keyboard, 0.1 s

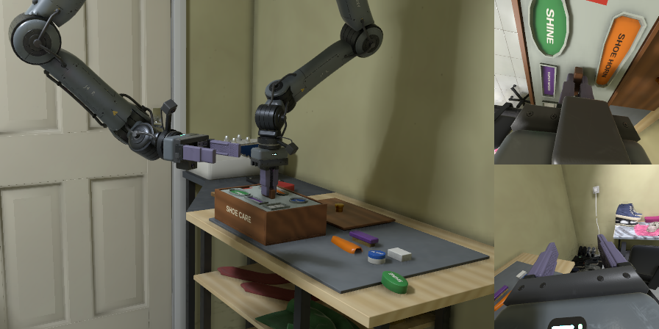R -45 226 1252, 82 0 -57, -57 0 -82, 76. L 70 413 1704, 1 100 0, 86 -1 51, 13. Base. Camera 528, 0 20 98, 100 -2 0

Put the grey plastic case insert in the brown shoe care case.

L> f8 x13
